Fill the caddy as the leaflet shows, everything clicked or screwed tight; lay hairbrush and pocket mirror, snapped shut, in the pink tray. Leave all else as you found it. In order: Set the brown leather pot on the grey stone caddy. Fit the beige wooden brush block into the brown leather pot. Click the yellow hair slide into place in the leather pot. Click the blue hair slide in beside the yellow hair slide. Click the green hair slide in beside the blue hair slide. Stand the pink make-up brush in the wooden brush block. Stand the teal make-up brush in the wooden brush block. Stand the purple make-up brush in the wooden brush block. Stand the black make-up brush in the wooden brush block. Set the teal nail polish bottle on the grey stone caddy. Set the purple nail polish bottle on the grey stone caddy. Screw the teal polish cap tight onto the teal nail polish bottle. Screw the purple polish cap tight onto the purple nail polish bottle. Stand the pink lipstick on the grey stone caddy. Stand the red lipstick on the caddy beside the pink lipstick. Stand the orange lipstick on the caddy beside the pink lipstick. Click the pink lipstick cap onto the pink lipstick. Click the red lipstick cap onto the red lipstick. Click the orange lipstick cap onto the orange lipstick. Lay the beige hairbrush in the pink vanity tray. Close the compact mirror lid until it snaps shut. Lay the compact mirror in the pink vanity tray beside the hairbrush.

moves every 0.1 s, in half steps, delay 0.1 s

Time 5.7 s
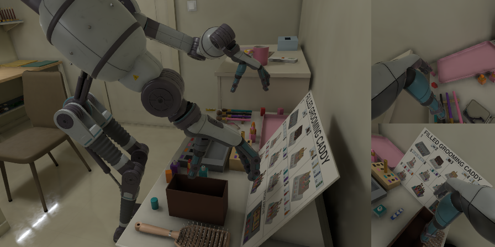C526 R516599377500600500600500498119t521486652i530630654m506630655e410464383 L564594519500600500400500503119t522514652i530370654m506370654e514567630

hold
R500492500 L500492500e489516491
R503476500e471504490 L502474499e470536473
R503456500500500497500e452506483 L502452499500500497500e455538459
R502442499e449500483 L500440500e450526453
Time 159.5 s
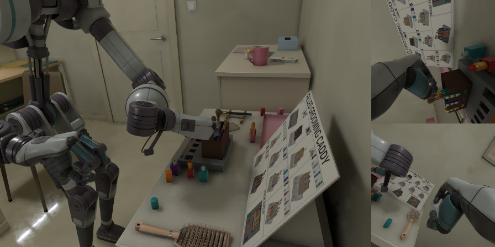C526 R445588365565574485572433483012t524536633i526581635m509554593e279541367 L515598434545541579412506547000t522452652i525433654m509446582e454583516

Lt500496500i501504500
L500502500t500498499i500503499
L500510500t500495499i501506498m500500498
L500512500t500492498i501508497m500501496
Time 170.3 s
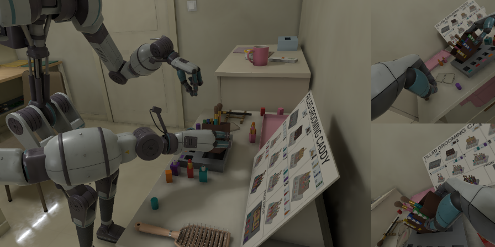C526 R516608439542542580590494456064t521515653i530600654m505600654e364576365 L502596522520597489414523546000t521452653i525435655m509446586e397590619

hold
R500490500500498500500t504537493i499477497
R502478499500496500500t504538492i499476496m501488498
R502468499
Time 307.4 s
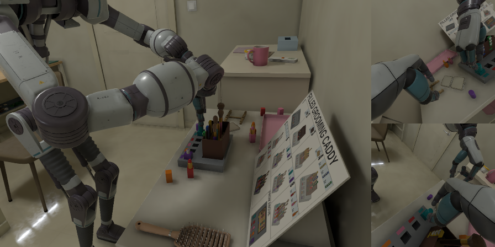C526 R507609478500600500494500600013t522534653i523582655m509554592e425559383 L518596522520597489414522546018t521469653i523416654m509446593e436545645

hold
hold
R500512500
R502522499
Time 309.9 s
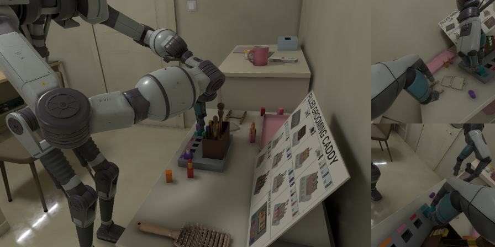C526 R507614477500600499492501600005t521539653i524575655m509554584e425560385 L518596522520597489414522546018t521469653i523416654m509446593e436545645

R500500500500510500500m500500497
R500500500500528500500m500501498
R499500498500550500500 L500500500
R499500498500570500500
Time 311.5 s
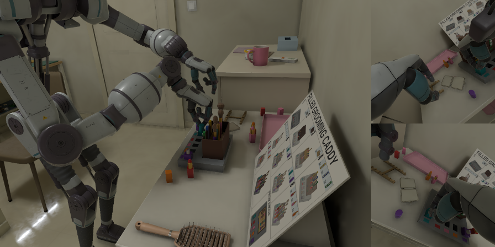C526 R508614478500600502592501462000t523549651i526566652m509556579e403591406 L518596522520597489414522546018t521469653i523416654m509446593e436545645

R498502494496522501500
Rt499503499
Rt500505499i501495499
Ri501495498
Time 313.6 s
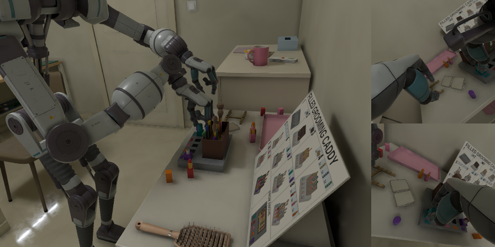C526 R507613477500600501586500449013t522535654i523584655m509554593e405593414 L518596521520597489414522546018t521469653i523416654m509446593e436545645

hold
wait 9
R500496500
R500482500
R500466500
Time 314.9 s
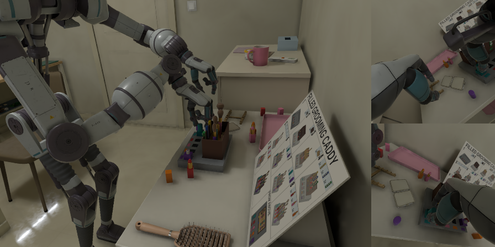C526 R507613478500600501586500449013t522535654i523582655m509554593e405593414 L518596522520597489414522546018t521469653i523416654m509446593e436545645

R500460500
R500464500
R500478500
R501488502
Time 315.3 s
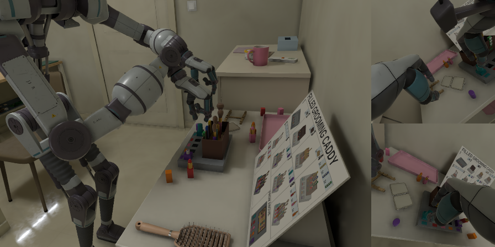C526 R507605478501600501586500449013t522535654i523582655m509554593e407592414 L518596522520597489414522546018t521469653i523416654m509446593e436545645

hold
hold
hold
R494480487499496498500e500492479 L491514486503502503500t500502500i500498500
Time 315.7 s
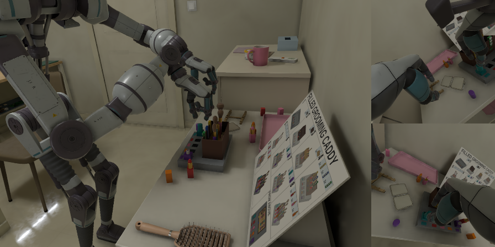C526 R507605478500600501586500449013t522535654i523582655m509554593e408591415 L518596522520597489414522546018t521469653i523416654m509446593e436545645

R488462471499492496500e496486461 L483528470505502509500
R479456442498490494500e478486437 L474540457508504512500
R470466421498488494500e460488421 L470546449509504514500
R464478405498488494500e440486404 L470546449509504514500
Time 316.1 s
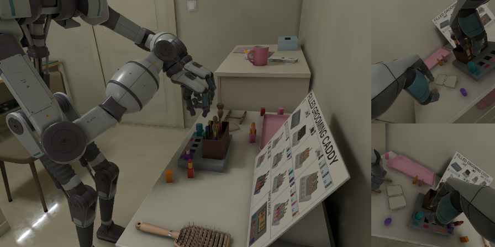C526 R504597467504600500589496455013t522535654i523582655m509554593e404589403 L513603514512599493414514549021t521471653i523414654m509446593e439553638

R460488397498488494500e426482400 L470544452509504514500
R461494395498488494500e415476399 L475538458508504512500
R461500395498488494500e409472402 L476536463506504510500
R461500395498488494500e406466404 L483530470505502509500
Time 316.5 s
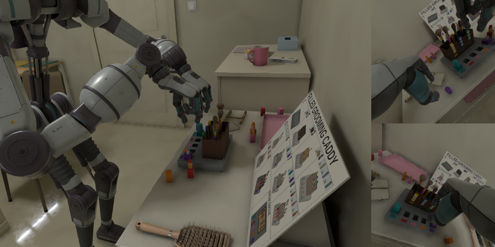C526 R497595449509600498592491462013t522535654i523582655m509554593e392585387 L508611506504600498415505552021t521471653i523414654m509446593e441560631

R459500393498488494500e403458407 L485522476504502507500
R459500393498488494500e400448409 L491512486
R461500395498488494500e398438413 L495506494
R460500397499488496500e399432421
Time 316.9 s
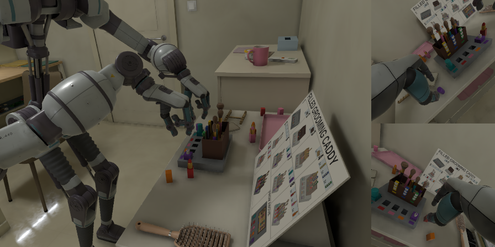C526 R489595427513599497595487470013t522535654i523582655m509554593e372577368 L505615502500600500415500553021t521471653i523414654m509446593e443564626

R461500402500490494500e401426427
R465502409499490493500
R470500418498490494500
R473498428499490496500
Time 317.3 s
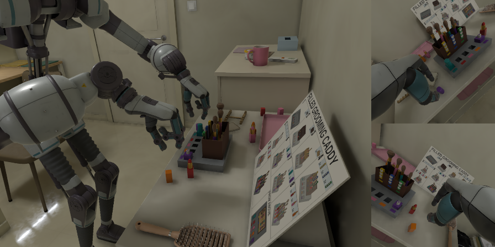C526 R481595407518598497596482478013t522535654i523582655m509554593e352562353 L505615502500600500415500553021t521471653i523414654m509446593e443564626

R475500437499492496500
R480502449499492496500
R485502460499492496500
R491500477499494496500
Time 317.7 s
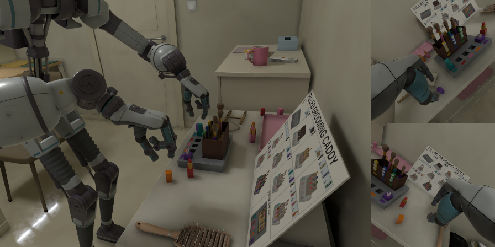C526 R477595395521598497597479485013t522535654i523582655m509554593e340549345 L505615502500600500415500553021t521471653i523414654m509446593e443564626

R497500490
hold
hold
R500500500
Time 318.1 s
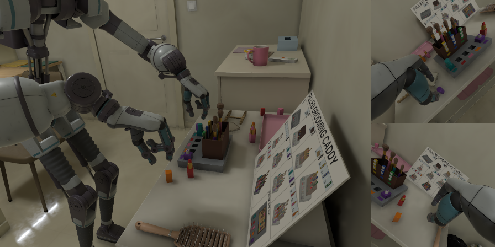C526 R476595393522597497597477487013t522535654i523582655m509554593e337545344 L505615502500600500415500553021t521471653i523414654m509446593e443564626

hold
L499502498
L502518499501500502500
L502536499
L502544499
L499540498
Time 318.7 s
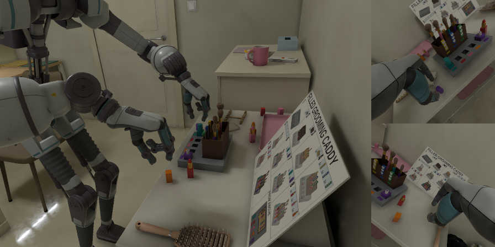C526 R476595393522597497597477487013t522535654i523582655m509554593e336545344 L505620502499600500415499553021t521471653i523414654m509446593e442566624

R500500500 L500532500
L498526501
L500514500
L500506500
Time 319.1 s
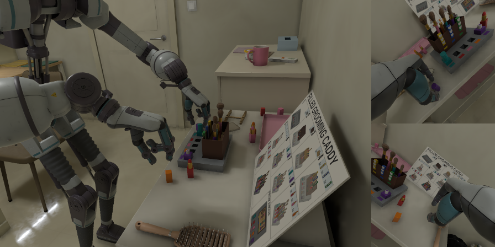C526 R476595393522597497596477487013t522535654i523582655m509554593e336545344 L505626502499600500415499553021t521471653i523414654m509446593e441568624

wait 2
Lt500498500
Lt500495500i500503500
hold
Lt500496500i500503500
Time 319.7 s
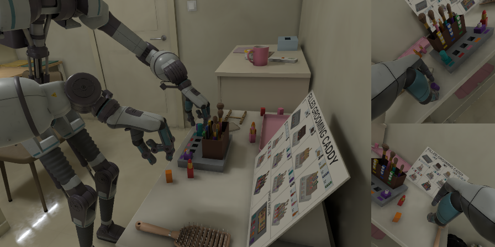C526 R476595393522597497596477487013t522535654i523582655m509554593e336545344 L505626502500600500415499553017t521468653i523415654m509446593e440568624

Lt500497500i500503500
Lt500497500i500503500
Lt500497500i500503500
Lt500497500i500503500
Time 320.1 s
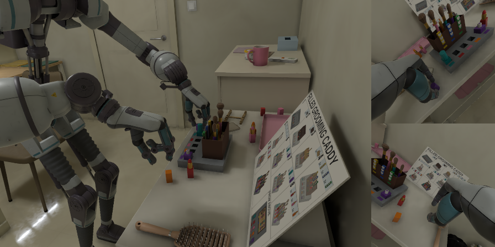C526 R476595393522597497596477487013t522535654i523582655m509554593e336545344 L505626502500600500415499553011t521464653i523419654m509446593e440568624

Lt500497500i500503500
Lt500497500i501504500
Lt500497500
Lt500501500i500499500
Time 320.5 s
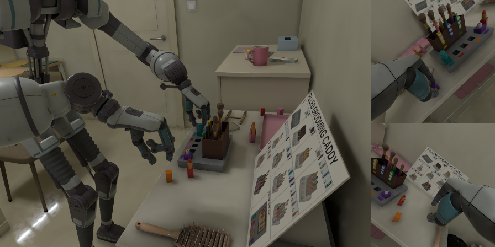C526 R476595393522597497596477487013t522535654i523582655m509554593e336545344 L505626502500600500415499553006t522461653i524422655m509446593e440568624

Lt500496499i500503499m500500499
Lt501492498i501508498m500500496
Lt501489497i502511497
Lm500500496
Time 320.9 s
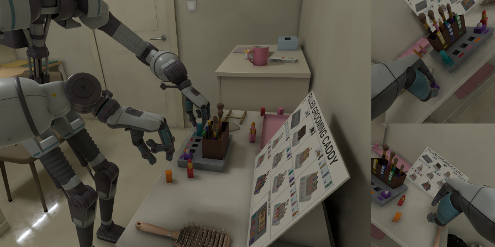C526 R476595393522597497596477487013t522535654i523582655m509554593e336545344 L505626502500600500415499553005t522460653i524423654m509446590e440568624

Lt501490497m500500496
Lm500500496
Li501510497m500500496
L500498500m500500496
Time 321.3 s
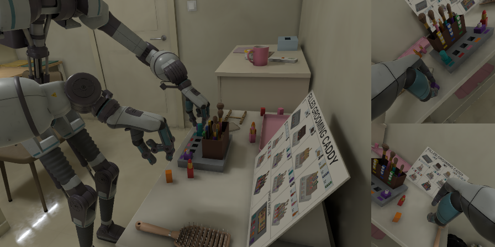C526 R476595393522597497596477487013t522535654i523582655m509554593e336545344 L505626502500600500415499553004t521459653i524423654m509446585e440568624

L500482500
L500462500m500500496
L499438496500498500500
L497424484e528486492
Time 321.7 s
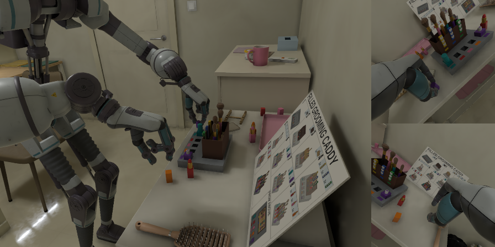C526 R476595393522597497596477487013t522535654i523582655m509554593e336545344 L505621502500600500415500553004t521459653i524424654m509446580e441567624

L495416463500492500500m500499499e535502467
L491420440500488500500e542522438
L486436418501484502500e543544406
L484454404501480502500e542554383
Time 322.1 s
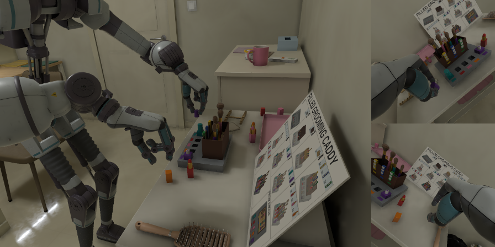C526 R476595393522597496596477487013t522535654i523582655m509554593e337545344 L503605493500600500412500547004t521459652i524424654m509445579e447568618

L480466393503478500500e538556368
L481476391502478499500e533550362
L479488389502478499500e526546360
L481498391502478499500e517540362
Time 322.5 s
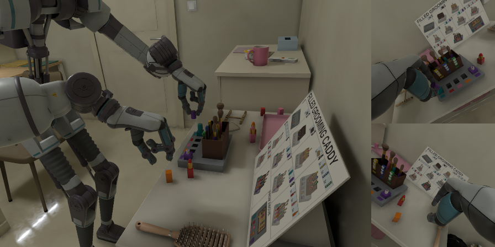C526 R476595393522597496597478487013t522535654i523582655m509554593e337545344 L500598472500600500406500533004t521459652i524424654m509445579e455578593

L480506393500480500500e508532367
L482512398500480500500e500526377
L482520408502482499500e495520389
L484518416502484499500e494514403
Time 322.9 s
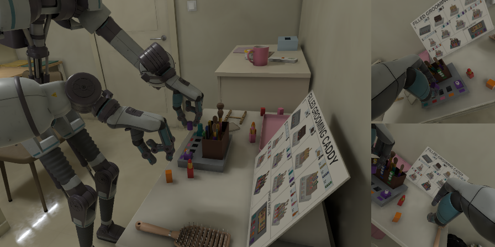C526 R476595393522597496597478487013t522535654i523582655m509554593e337545344 L496600451499600500402499519004t521459652i524424654m509445579e457585567

L487518429500486500500e492510420
L488524442500488500500e488510437
L493528464499492498500e487510463
L496530483499496498500
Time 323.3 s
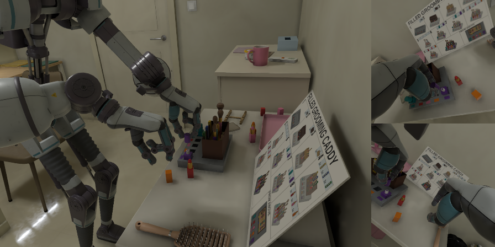C526 R476595393522597496597478487013t522535654i523582655m509554593e337545344 L493604437499600501400499509004t521459652i524424654m509445579e455588549

L499524496
L499512498
hold
hold
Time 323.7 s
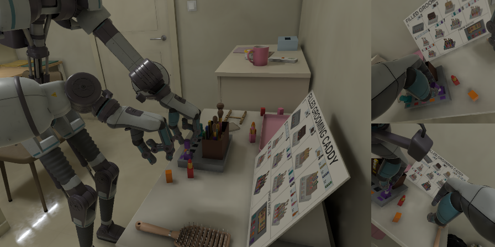C526 R476595393522597497596477487013t522535654i523582655m509554593e337545344 L493608436499600500400499508004t521459652i524424654m509445579e453589547

hold
L501506502
L501510502503500500500
L500510500
L500504500
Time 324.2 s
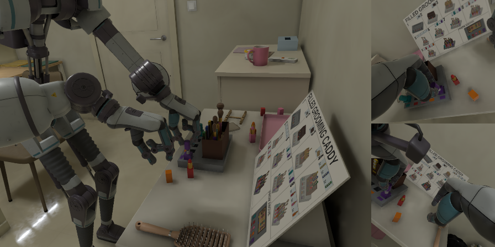C526 R476595393522597497596477487013t522535654i523582655m509554593e336545344 L493609436499600501400499508004t521459652i524424654m509445579e453589548

L500504500
L500506500
L500508500
L500508500
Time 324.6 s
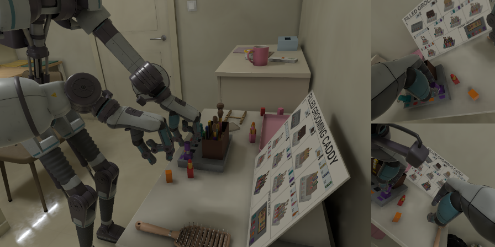C526 R476595393522597497596477487013t522535654i523582655m509554593e336545344 L493610436499600501400499508004t521459652i524424654m509445579e453590548

L500506500
L500506500
Lt502490497
hold
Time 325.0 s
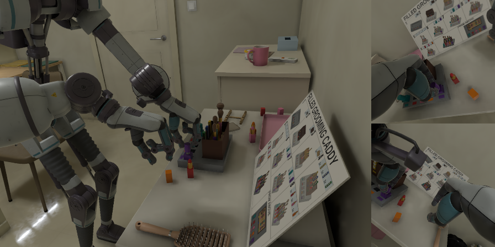C526 R476595393522597497596477487013t522535654i523582655m509554593e337545344 L493612436499600501400499508004t521459652i524424654m509445579e452590548

hold
L500504500
L500506500
L500508500
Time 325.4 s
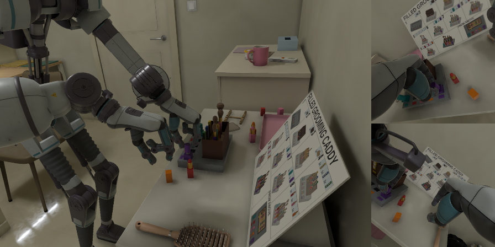C526 R476595393522597497596477487013t522535654i523582655m509554593e336545344 L493612436499600501400499508004t521459652i524424654m509445579e452590548

L500506500
hold
hold
L500504500500518500500
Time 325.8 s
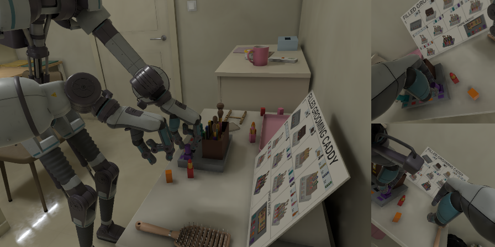C526 R476595393522597497596477487013t522535654i523582655m509554593e336545344 L493613436499600501400499508004t521459652i524424654m509445579e452590548

L500504500500542500500e524482547
L501504502500572500500
L501504502498594501500e553450594
L503504503500604503500
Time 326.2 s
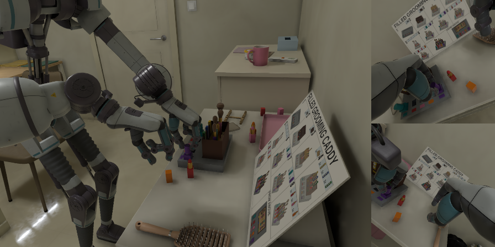C526 R476595393522597497596477487013t522535654i523582655m509554593e336545344 L493613436501600502406500535004t522459652i524424654m509445579e456587556

L501504502500606503500
L501504502497604503500
L501504502495598504500
L501502502497592505500
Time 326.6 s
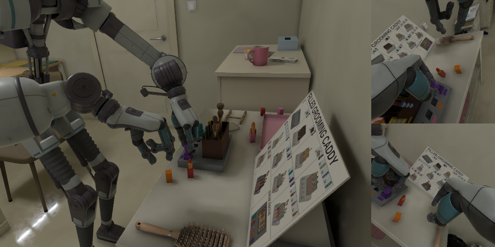C526 R476595393522597497596477487013t522535654i523582655m509554593e336545344 L493613436503600503454499589004t522459652i524424654m509445579e469574571

L501502502498588504500
L501504502498586504500
L502504499500588503500
L502502499501590504500
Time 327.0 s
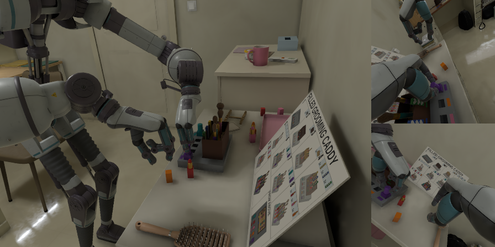C526 R476595393522597496596477487013t522535654i523582655m509554593e336545344 L493614436503600501516499599004t522459652i524424654m509445579e479561572

L500504500503594503500
L500504500501598502500
L500502500501588502500
L500502500503570503500
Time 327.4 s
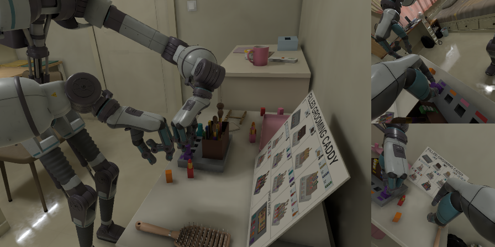C526 R476595393522597496596477487013t522535654i523582655m509554593e337545344 L493614436503600499573499568004t522459652i524424654m509445579e485555559

L500502500503546503500
L500502500503524500500
hold
hold
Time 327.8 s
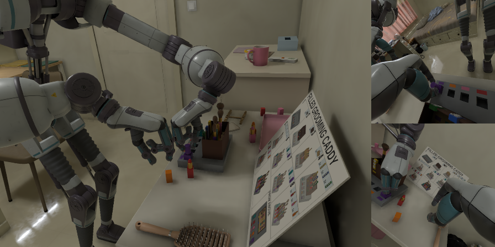C526 R476595393522597497596477487013t522535654i523582655m509554593e337545344 L493614436501600498592500539004t522459652i524424654m509445579e487553548

Lt502494499i501506499
Lt500499500i500502500
L500500500t500501500i500499500
L500502500500498500500
L500500500500482500500t500501500e501500520
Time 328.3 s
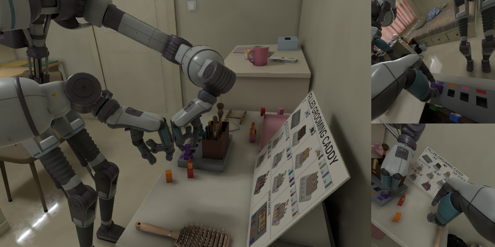C526 R476595393522597497596477487013t522535654i523582655m509554593e336545344 L493614436501600499592499538007t521461653i524422655m509445579e487553547

L501500502500460500500i500499500
L501500502500430500500t501502500i500498500
L500500503500408500500
L498500504497400500500t500501500
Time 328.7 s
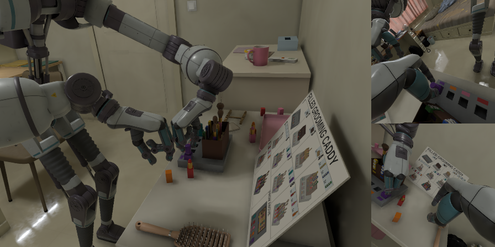C526 R476595393522597497596477487013t522535654i523582655m509554593e336545343 L494614435501600501579498561008t522462653i524421654m509445579e486554555

L497498503497404500500e461540580
L498500501497408500500e451554560
L499500498497410500500
L497502500497410497500
